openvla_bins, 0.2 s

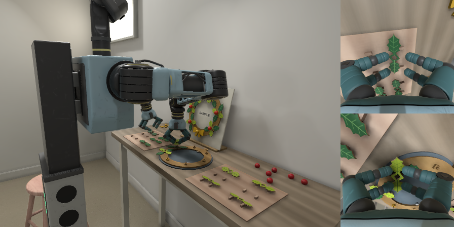R 33 153 1039, -2 98 20, 98 6 -18, 15, tips 19 -16 108, 19 16 108, -19 16 108, -19 -15 108. L -107 100 1265, 19 92 35, 84 -34 42, 27, tips 19 22 109, 19 -22 109, -19 -21 109, -19 22 109. Base. Camera 397, 1 -98 -22

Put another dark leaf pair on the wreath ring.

128 129 128 128 128 128 26 128 128 128 128 128 128 128 128 128 128 128 128 129 129 129 128 128 128 63 128 128 128 128 128 128 128 128 128 128 128 128 128 128 128
